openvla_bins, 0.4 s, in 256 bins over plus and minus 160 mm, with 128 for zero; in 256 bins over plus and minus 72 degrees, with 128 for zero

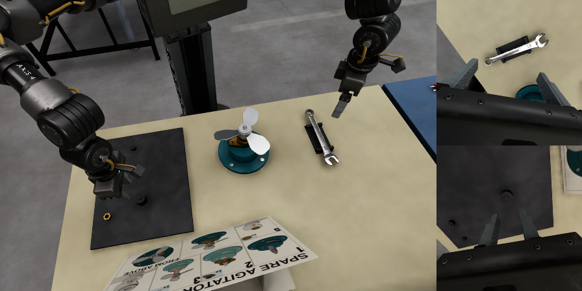R -255 120 675, 6 52 85, 9 84 -53, 36. L 358 -135 715, 6 53 85, -44 78 -45, 110. Camera 732, -5 -53 -85

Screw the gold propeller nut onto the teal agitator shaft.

75 165 134 127 126 126 84 128 128 128 128 128 128 255
